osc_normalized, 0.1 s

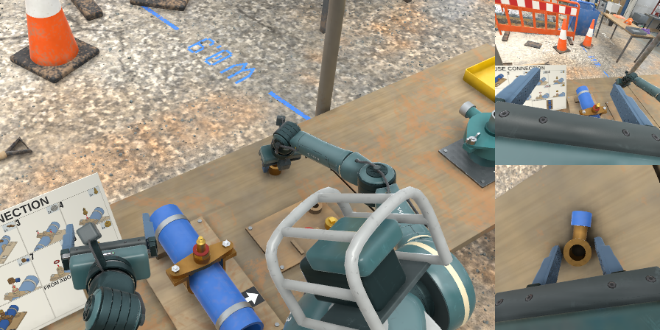R 704 -323 20, 37 -11 -92, -27 -96 1, 51. L 330 291 535, 90 -33 -29, -35 -94 -1, 110. Base. Camera -317 457 1327, 58 -39 -71, -54 -84 2

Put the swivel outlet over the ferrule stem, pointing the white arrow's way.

[-0.001, 0.001, 0.003, 0.000, 0.000, 0.000, 0.79, 0.000, 0.000, 0.000, 0.000, 0.000, 0.000, -1.00, 0.000, 0.000, 0.000]
